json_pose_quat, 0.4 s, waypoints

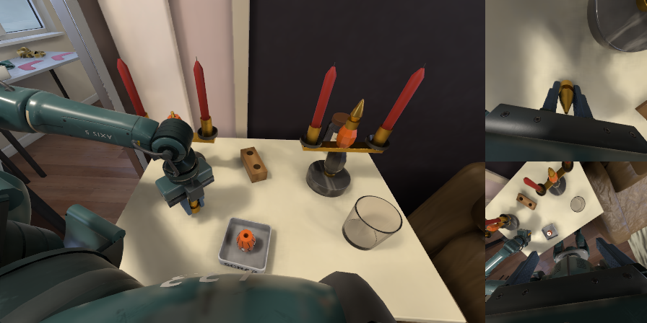R 351 -34 492, 0 0 -100, 0 -100 0, 110. L 300 265 26, 0 -1 -100, 92 -40 0, 25. Base. Head 26 45. Camera 103 36 456, 64 31 -70, 43 -90 0
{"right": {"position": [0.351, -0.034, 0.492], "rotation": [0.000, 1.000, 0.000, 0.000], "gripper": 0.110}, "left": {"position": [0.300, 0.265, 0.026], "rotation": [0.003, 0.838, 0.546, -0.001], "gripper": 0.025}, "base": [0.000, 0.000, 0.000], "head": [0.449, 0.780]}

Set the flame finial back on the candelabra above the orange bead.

{"left": {"position": [0.304, 0.270, 0.185], "rotation": [0.005, 0.829, 0.560, -0.001], "gripper": 0.016}}
